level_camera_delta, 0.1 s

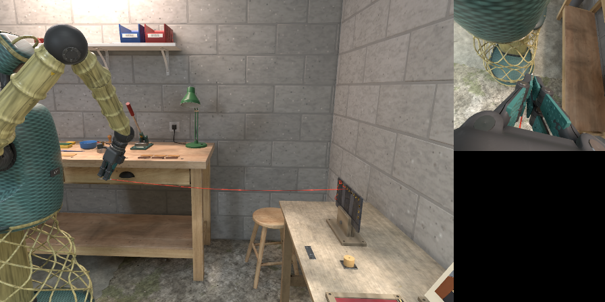R -571 400 1286, -50 86 9, 19 0 98, 3. Base. Camera 1326, 0 22 98, 100 0 0

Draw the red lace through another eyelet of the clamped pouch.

R500500500500500500497 B500500500
